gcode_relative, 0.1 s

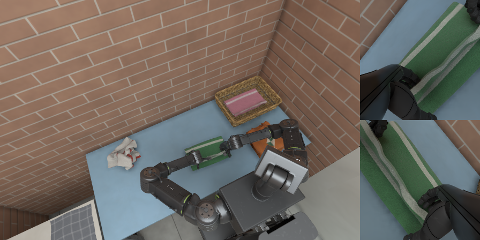R 384 -115 48, -32 -4 -95, 94 14 -32, 60, tips 12 3 104, 18 76 105, 3 76 105, -10 76 102, -23 77 91. L 405 87 49, -31 6 -95, -93 19 32, 60, tips 13 -3 105, 18 -76 105, 3 -75 106, -11 -76 102, -23 -77 91. Base. Camera -3 291 1328, 50 -16 -85, -42 -90 -7

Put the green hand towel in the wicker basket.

T1 G91 G1 X-2.3 Y-0.1 Z1.1 A-0.2 B-0.3 C0.0 S60.4
T2 G91 G1 X-1.9 Y0.2 Z0.9 A0.0 B-0.2 C0.0 S59.9
